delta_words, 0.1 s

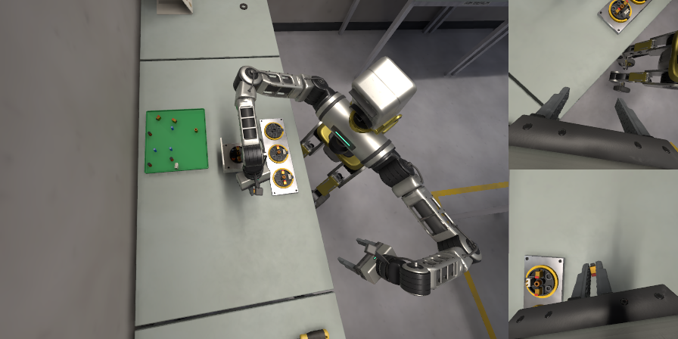R 89 854 228, 12 95 -28, -91 -1 -42, 11. L 404 776 12, -27 91 32, 77 0 64, 84. Base. Camera 953, 10 93 34, 99 -10 0

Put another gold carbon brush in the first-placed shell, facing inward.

R right 41 away 9 ccw 22 close 11 L right 0 B500500500
